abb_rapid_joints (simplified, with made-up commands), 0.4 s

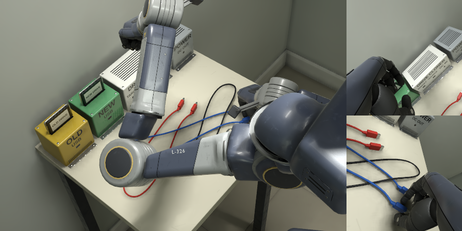R joints -93 14 49 103 -41 -89 50, 385 7 16, 0 0 -100, 97 -26 0, 11, tips 15 28 125, 15 64 125, 6 44 74, -10 40 66, -22 39 59. L joints 40 74 -57 99 49 -98 40, 547 190 261, 0 0 -100, -100 0 0, 10, tips 18 -29 107, 18 -65 108, 6 -44 75, -10 -40 66, -22 -39 60. Torso joints 569. Base. Camera -226 610 1112, 53 -32 -78, -59 -80 -7
T_ROB_R: MoveAbsJ [-93.0,13.6,48.8,103.1,-41.0,-89.0,50.2], v10, fine, tool0;
T_ROB_R: g_MoveTo 10.7;
T_ROB_R: Set_thumb [14.7,28.4,124.7];
T_ROB_R: Set_index [15.4,64.4,125.4];
T_ROB_R: Set_middle [6.0,43.6,74.5];
T_ROB_R: Set_ring [-10.1,40.3,65.9];
T_ROB_R: Set_little [-21.7,39.2,59.5];
T_ROB_L: MoveAbsJ [39.7,74.1,-56.6,98.8,48.9,-97.6,39.8], v10, fine, tool0;
T_ROB_L: g_MoveTo 10.0;
T_ROB_L: Set_thumb [17.6,-29.3,106.5];
T_ROB_L: Set_index [17.9,-64.9,107.8];
T_ROB_L: Set_middle [6.1,-43.8,74.6];
T_ROB_L: Set_ring [-9.8,-40.0,66.3];
T_ROB_L: Set_little [-21.5,-39.2,59.6];
Set_torso [568.5];
Set_base [0.0,0.0,0.0];

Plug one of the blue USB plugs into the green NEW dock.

T_ROB_R: MoveAbsJ [-92.9,13.6,48.7,103.1,-40.9,-88.9,50.2], v10, fine, tool0;
T_ROB_R: g_MoveTo 1.2;
T_ROB_R: Set_thumb [14.8,34.9,124.7];
T_ROB_R: Set_index [15.4,59.9,125.4];
T_ROB_R: Set_middle [6.0,43.5,74.4];
T_ROB_R: Set_ring [-10.1,40.2,66.4];
T_ROB_R: Set_little [-21.5,39.3,59.5];
T_ROB_L: g_MoveTo 10.2;
T_ROB_L: Set_thumb [17.4,-29.1,106.6];
T_ROB_L: Set_index [17.9,-65.0,107.8];
T_ROB_L: Set_middle [6.1,-43.4,74.4];
T_ROB_L: Set_ring [-9.8,-39.9,66.6];
T_ROB_L: Set_little [-21.5,-39.2,60.1];
